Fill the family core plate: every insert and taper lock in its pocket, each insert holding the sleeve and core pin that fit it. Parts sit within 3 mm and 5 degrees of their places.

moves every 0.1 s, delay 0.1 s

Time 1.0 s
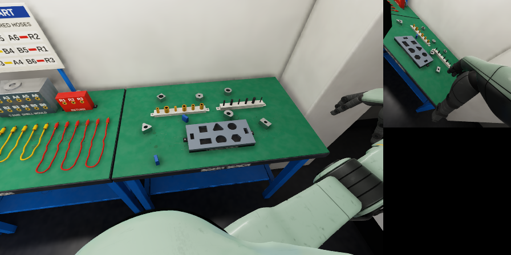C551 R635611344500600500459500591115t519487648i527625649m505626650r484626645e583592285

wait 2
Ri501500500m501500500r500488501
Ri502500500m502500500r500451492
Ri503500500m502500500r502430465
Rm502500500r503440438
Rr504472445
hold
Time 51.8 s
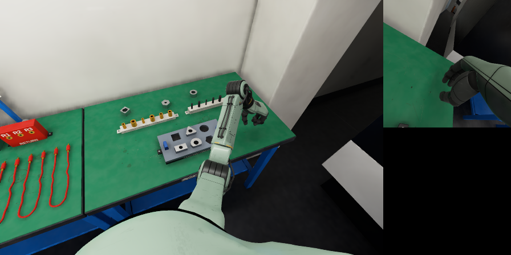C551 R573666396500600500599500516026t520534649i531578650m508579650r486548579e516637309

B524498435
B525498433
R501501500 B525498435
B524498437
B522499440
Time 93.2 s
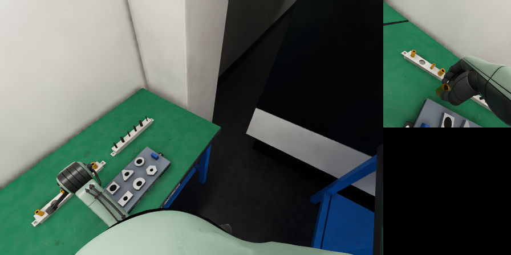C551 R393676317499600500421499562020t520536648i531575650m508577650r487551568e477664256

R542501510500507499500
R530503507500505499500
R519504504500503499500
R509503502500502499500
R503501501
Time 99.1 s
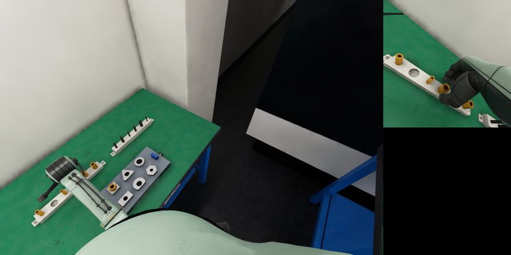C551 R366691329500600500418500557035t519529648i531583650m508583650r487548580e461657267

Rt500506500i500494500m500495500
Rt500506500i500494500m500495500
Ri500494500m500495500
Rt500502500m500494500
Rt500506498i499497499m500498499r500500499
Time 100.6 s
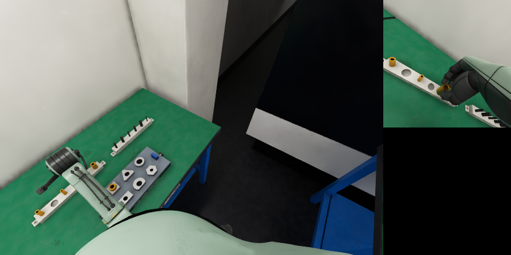C551 R376678333500600500423499563016t519538648i531573650m508575649r487549571e463658268

R550497518500511499500
R549498518500511499500
R549498518500511499500r500502498
R549498519500511499500
R550498518499510499500
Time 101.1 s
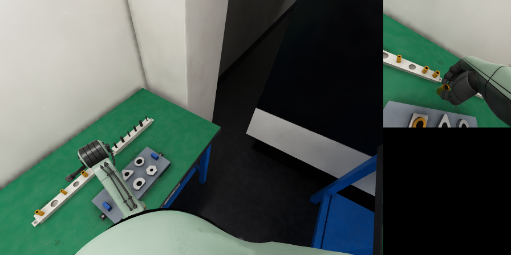C551 R403675343499600501437499578016t519538648i531572650m508575649r487551568e475662265

R549498518500510499500
R547500517500510499500
R543501516500510499500
R535503513500508499500
R524505509500505499500
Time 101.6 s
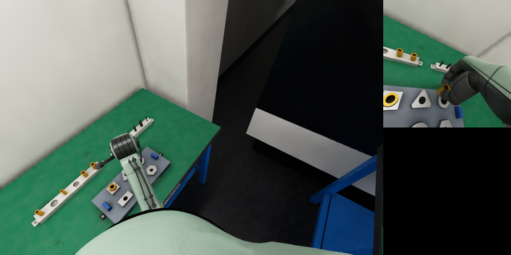C551 R429675352499600500453500588016t519538648i531572650m508575649r487552567e483663264

R513505505500503499500
hold
R501500500
hold
hold
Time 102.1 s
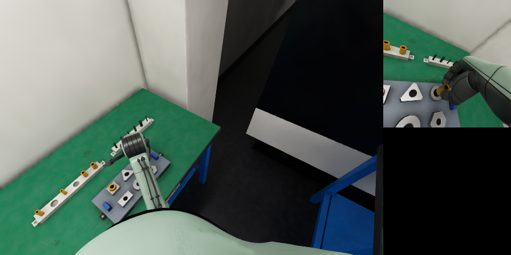C551 R436677355500600500458500591016t519538648i531572650m508575649r487552567e485664263

R499503499501500500500
R499506498
R500507498501500500500
R500507499
hold
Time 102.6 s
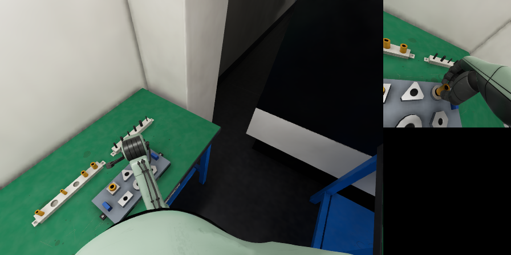C551 R436679354500600501458499591016t519538648i531572650m508575649r487552567e486664261

hold
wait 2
R500500500
R500501501t503514496m500492497
R500502500
R500502500
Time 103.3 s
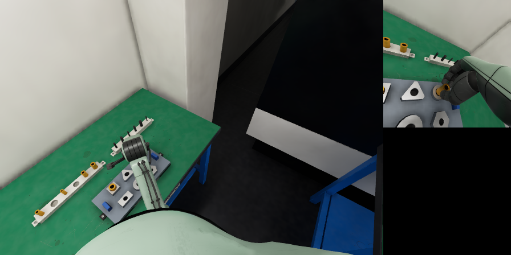C551 R436680355500600501458499591016t519538648i531572650m508575649r487552567e486664260

R500503500
R500505500
R500508500
R500510500
R500510499
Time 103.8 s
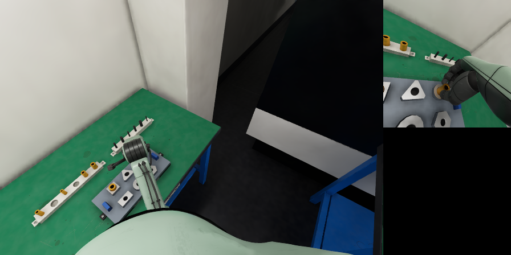C551 R436683355500600501458499591017t520538648i531573650m508574649r487552567e486665259

R500510499
R500507500
R500503500
R500500500501500501500
hold
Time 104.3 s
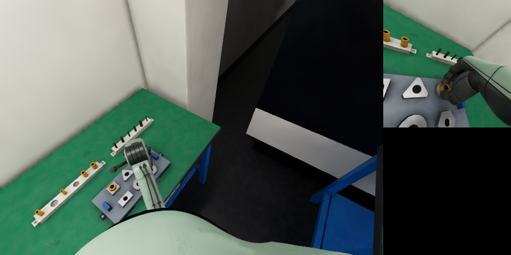C551 R436688354500600501458499591017t520538648i531573650m508574649r487552567e487665257

R500500500500500500500t501515496
R500500500
R500500500t500511497i499494498m500495498
Rt500504499i500498499m500498499
R500500500t501500500i500501500m500501500
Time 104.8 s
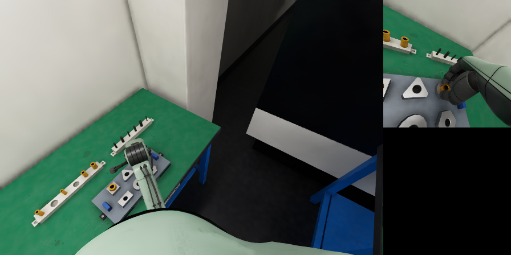C551 R436688354500600502458498591017t520537648i531572650m508574649r487552567e487665257

Rt501499500
R500500500i500501500m500501500
Rt500499500i500501500
R500498500t500498500i500503500m500503500
R500491500t500494500i500508500m500506500r500498504
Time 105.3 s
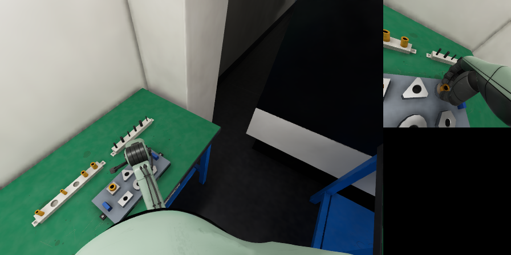C551 R436688355500600502458498591021t520535649i531574650m508576650r487552567e487665257

R499485499r500497507
R491485498500498500500t500497500r500497509
R480488495500495500500i499501500r500498507
R466493492499492499500r500499505
R455498490499489499500r500500503
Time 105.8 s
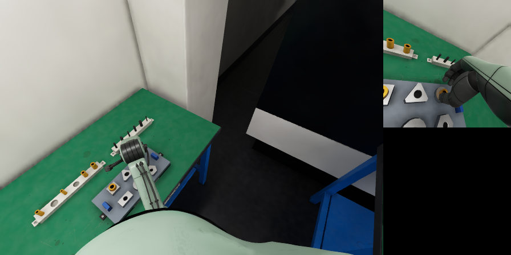C551 R431682353499600502454498589033t520530649i531582650m508582650r487548576e485664260

R451500489500488500500
R450501488500488501500r500500501
R450502487499488501500r500500501
R450503488499488501500
R450503489500487501500
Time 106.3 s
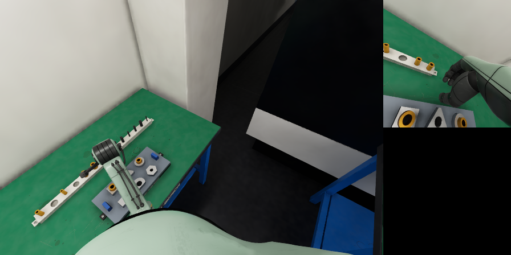C551 R405682347501600501436500577033t520530649i530582650m508582650r487548579e476662266

R451503488500488501500
R454503488499489501500
R459504490499490501500
R470506494500493501500
R482508496500495501500
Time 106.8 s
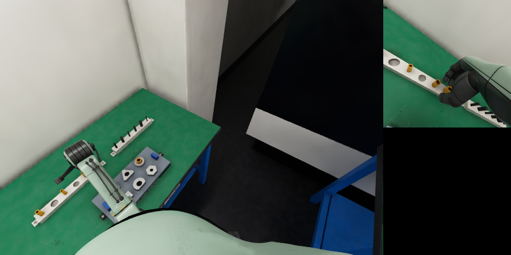C551 R379684341501600500421501561033t520530649i530582650m508582650r487548580e464657271

R492511498
R498512500
R500512500
R501510500
R501506500
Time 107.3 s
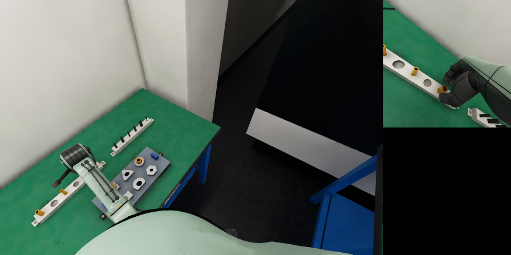C551 R374689340500600500418500557033t520530649i530582650m508582650r487548580e462657271

hold
hold
Rt499502500i500499500m500498500
Rt499505500i500496500m500495500
hold
Rt500504500i500496500m500495500
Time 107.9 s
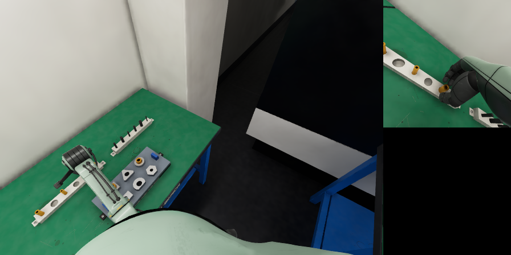C551 R374691340500600500418500557029t519532649i530581650m508580650r487548580e463657271

Rt500504500i500496500m500495500
Rt500504500i500496500m500495500
Rt500504500i500495500m500495500
Rt500504500i500495500m500495500
Rt500504500i500495500m500498500
